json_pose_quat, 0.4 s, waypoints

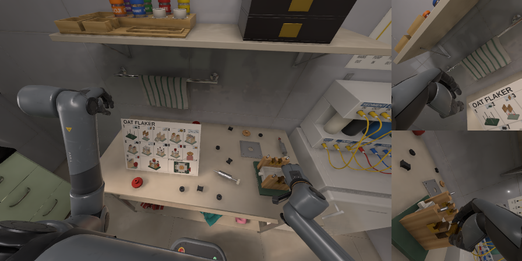R 455 -358 150, 25 -44 -86, 97 12 22, 22, tips 15 25 123, 25 64 125, 6 64 125, -14 43 56. L 499 421 406, 32 10 -94, -91 -24 -34, 14, tips 16 -31 123, 25 -62 124, 6 -62 124, -13 -40 66. Base. Camera 129 12 739, 68 11 -73, 16 -99 0
{"right": {"position": [0.455, -0.358, 0.150], "rotation": [0.252, 0.660, 0.703, -0.078], "gripper": 0.022, "thumb": [0.015, 0.025, 0.123], "index": [0.025, 0.064, 0.125], "middle": [0.006, 0.064, 0.125], "ring": [-0.014, 0.043, 0.056]}, "left": {"position": [0.499, 0.421, 0.406], "rotation": [0.141, -0.780, 0.601, -0.099], "gripper": 0.014, "thumb": [0.016, -0.031, 0.123], "index": [0.025, -0.062, 0.124], "middle": [0.006, -0.062, 0.124], "ring": [-0.013, -0.040, 0.066]}, "base": [0.000, 0.000, 0.000]}

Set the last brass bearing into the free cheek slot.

{"right": {"position": [0.454, -0.354, 0.148], "rotation": [0.212, 0.662, 0.718, -0.037], "gripper": 0.008, "thumb": [0.020, 0.054, 0.113], "index": [0.024, 0.050, 0.120], "middle": [0.006, 0.052, 0.119], "ring": [-0.013, 0.042, 0.056]}, "left": {"position": [0.498, 0.421, 0.406]}}
